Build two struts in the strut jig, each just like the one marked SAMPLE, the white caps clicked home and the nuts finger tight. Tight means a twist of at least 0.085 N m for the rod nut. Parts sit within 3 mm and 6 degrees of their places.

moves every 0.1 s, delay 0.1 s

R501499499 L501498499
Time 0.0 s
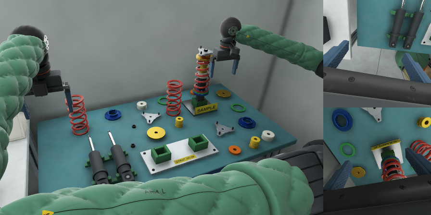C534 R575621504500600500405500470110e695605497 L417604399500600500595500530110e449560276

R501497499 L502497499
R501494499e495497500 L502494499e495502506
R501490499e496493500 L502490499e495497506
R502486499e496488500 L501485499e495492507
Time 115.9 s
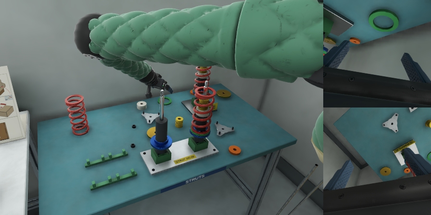C534 R603592482500600500400500496106e728522491 L507661538538571560415501553108e461546405

L506521510
L502512503500499501500
hold
hold
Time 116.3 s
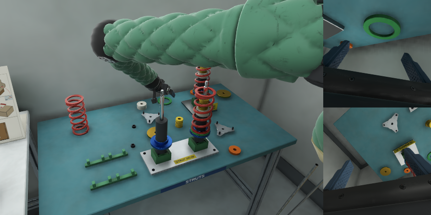C534 R603592482500600500400500496106e728522491 L510670544533571562411501546108e468551412

hold
L502507502
L503516506
L505525507
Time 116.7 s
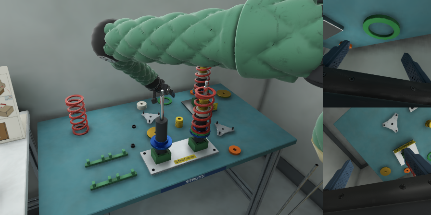C534 R603592482500600500400500496106e728522490 L510671544533571563411500546108e468552412

L504523507
L503518503
L502509501
hold
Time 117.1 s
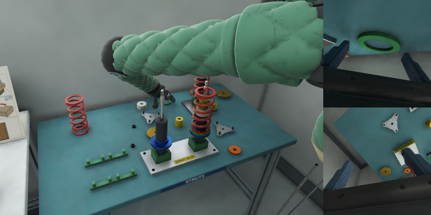C534 R603592483500600500400500496106e728522491 L511682547533571562411501546108e474565413

hold
hold
hold
L501498500500500500460
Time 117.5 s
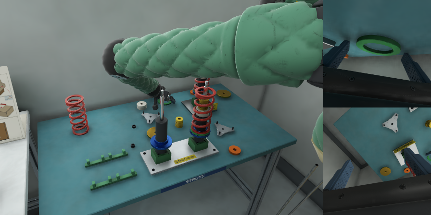C534 R603592482500600500400500496106e728522491 L511682547533571563411500546108e474565413

L501498499500500500460
L501498499500500500460
L501497499500500501460
L501497499500500501490
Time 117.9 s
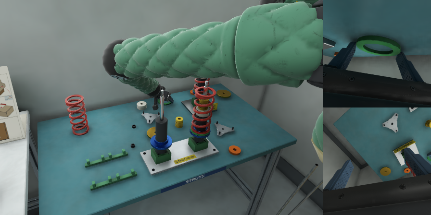C534 R603592482500600500400500496106e728522491 L511682547533571562411501546082e474565413

L501497500501500500490
L501498499500500500490
L501498499500500500500
hold
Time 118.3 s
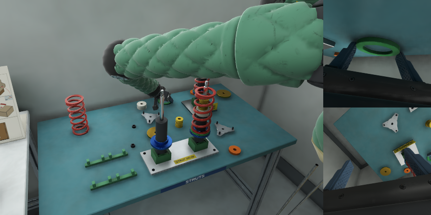C534 R603592482500600500400500496106e728522491 L511683547533571563411500546081e474565413

hold
hold
hold
hold
L501485498
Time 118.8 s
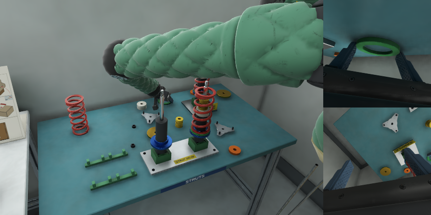C534 R603592482500600500400500496106e728522491 L511683547533571563411500546081e474565413

L501471495500501500500
L500457486500502500500
L501453474500504500500
L499451465500505500500
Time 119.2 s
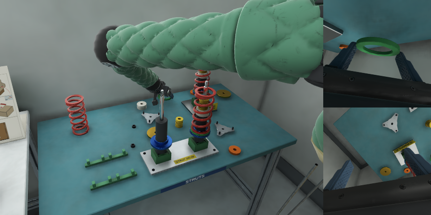C534 R603592482500600500400500496106e728522491 L511671543534570562412500548081e469555412

L500456459499506500500
L499457457500507500500
L500458457500507500500
L500458456499506500500
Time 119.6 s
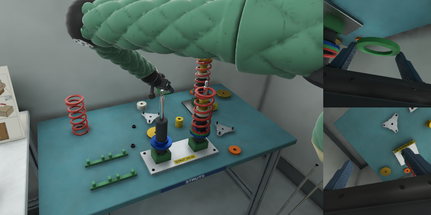C534 R603592482500600500400500496106e728522490 L510653527539570560416500555081e457536401

L501457457499506500500
L501458458500507500500
L500457456500507500500
L500457456499507500500e483482459
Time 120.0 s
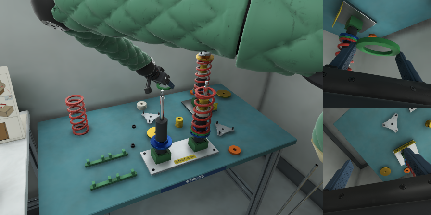C534 R603592482500600500400500496106e728522491 L509634507544570556422500562081e445519381

L500457456499507500500e484488457
L500457456500507500500e482503447
L499457456500506500500e483509444
L499460456500506500500e487509448
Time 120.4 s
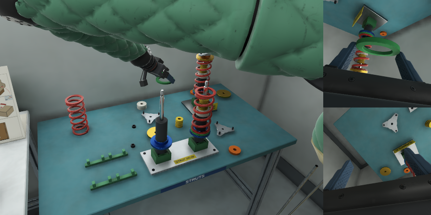C534 R603592482500600500400500496106e728522490 L508619491548570552427500568081e440514365

L499458455500507500500e489511446
L500461453499507500500e492512447
L499464452499506500500e495509449
L499466451500506500500e498505451
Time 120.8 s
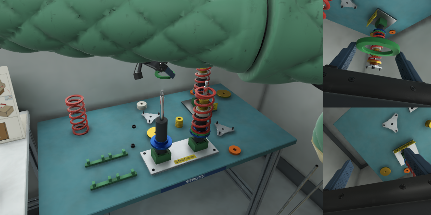C534 R603592482500600500400500496106e728522490 L507603472552571547433500574081e434517340

L499469449500507500500
L499474446500507499500
L498479443499507499500
L498487441499507500500
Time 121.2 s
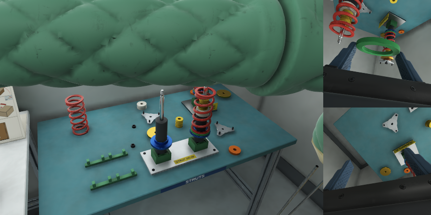C534 R603592482500600500400500496106e728522490 L506591448557571542441500580081e435522308

L499497445500507500500
L499519459
L500540476499503500500
L501554490
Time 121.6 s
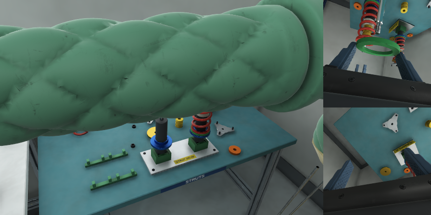C534 R603592482500600500400500496106e728522490 L505598431560570538446500584081e438527293

L500556498
L500557499
L501557498e493500534
L501555497e493501537
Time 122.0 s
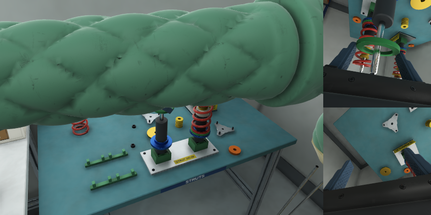C534 R603593483500600500400500496106e728522490 L505619431560571537447501585081e436527299

L501554498e494503541
L501552499e495507540
L501545500e497510537
L501533499
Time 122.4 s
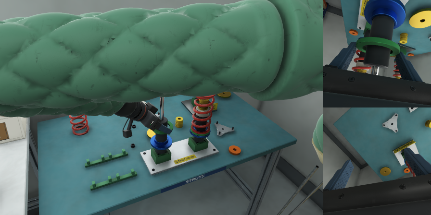C534 R603592482500600500400500495106e728522490 L504642430560571537447501585081e434528312

L501517499
L501506499
L501500499
hold
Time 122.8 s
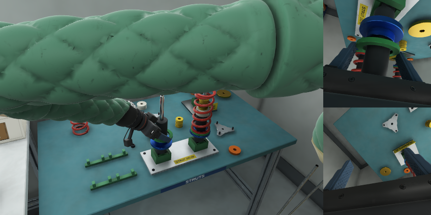C534 R603592482500600500400500495106e728522490 L505650430560571537447501585081e434531318

hold
hold
hold
hold
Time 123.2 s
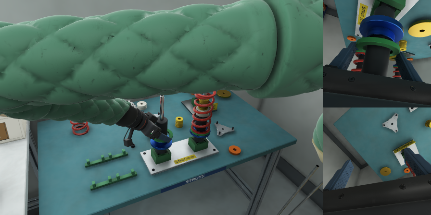C534 R603592482500600500400500496106e728522490 L505650430560571537447501585081e434531318

L500498499
hold
hold
hold
L501500499
